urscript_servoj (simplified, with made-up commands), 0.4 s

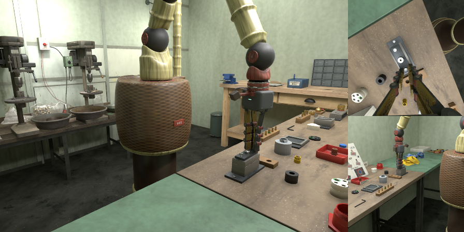R joints 2 29 35 89 0 27 -71, 593 -22 906, 1 0 -100, -93 36 -1, 14. Torso joints 341. Base. Camera 963 -682 1174, -74 63 -23, 65 76 -1
servoj([0.0417, 0.4989, 0.6035, 1.5514, 0.0057, 0.4763, -1.2440])
rq_move(229)
set_torso([0.341])
set_base([0.000, 0.000, 0.0000])

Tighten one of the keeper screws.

servoj([0.0396, 0.4878, 0.6131, 1.5611, -0.0058, 0.4699, -2.1188])
rq_move(242)
set_base([0.000, 0.000, -0.0001])
